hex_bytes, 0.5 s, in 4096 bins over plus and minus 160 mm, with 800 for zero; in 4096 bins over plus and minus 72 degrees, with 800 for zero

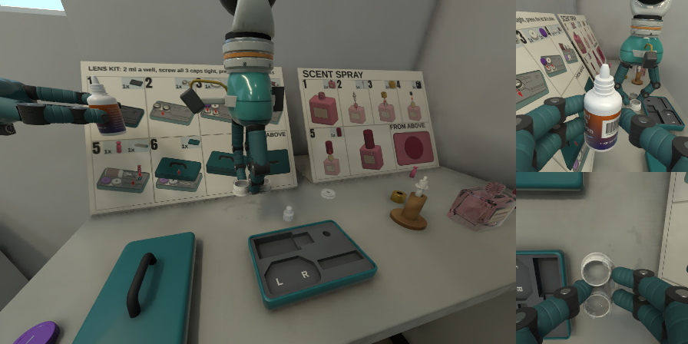R -11 129 243, 0 100 0, -29 0 96, 18, tips 0 -18 146, 12 17 147, -12 17 147. L -224 32 260, 94 18 30, 30 1 -95, 26, tips 0 22 145, 12 -21 146, -12 -21 146. Base. Head -14 26. Camera 216, 0 44 90, 100 0 0

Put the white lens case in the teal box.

70B4447E880D7FB824FA3800800800800800800800800800800800800800800800E94800800800800800800800800800800800800800800
